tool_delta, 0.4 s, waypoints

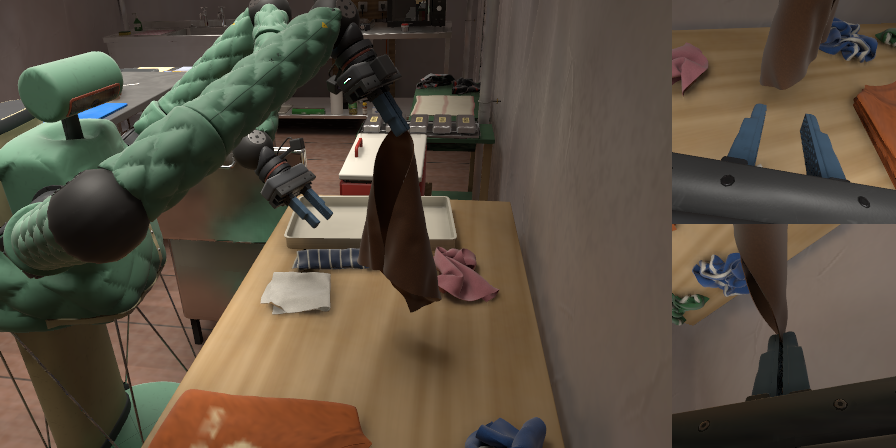R 96 280 897, 50 79 -36, 58 1 82, 2. L -55 499 1008, 67 57 -48, -59 0 -81, 35. Base. Camera 746, -2 46 89, 100 4 0

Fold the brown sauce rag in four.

R500500501500500500498 L500500501500500500500 B500500500
